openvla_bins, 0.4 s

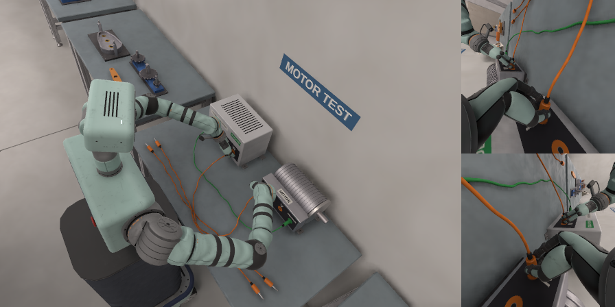R 135 173 1347, 40 35 84, -61 -58 53, 10, tips 14 22 105, 18 45 106, 1 44 104. L -5 -1 1460, 26 26 93, -51 -78 36, 10, tips 15 -26 104, 20 -49 106, 2 -48 105. Base. Camera 1208, 12 -61 -78

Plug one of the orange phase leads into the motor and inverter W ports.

130 127 129 128 128 128 0 129 128 128 128 127 128 128 129 129 130 127 129 129 128 129 1 129 127 128 128 128 128 128 128 128 128 128 128
